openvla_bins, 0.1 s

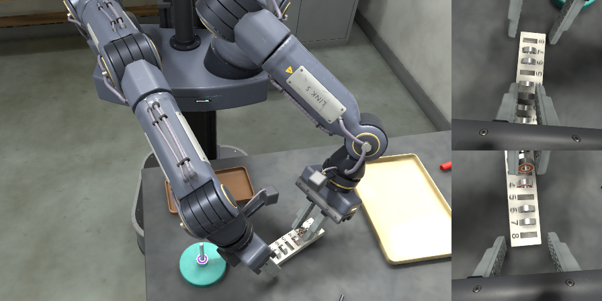R 72 207 770, 44 53 73, 57 47 -68, 55. L 153 154 788, -38 80 47, -58 -60 55, 21. Camera 730, 1 -68 -74

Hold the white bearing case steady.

128 128 128 128 128 128 127 128 128 128 128 128 128 0
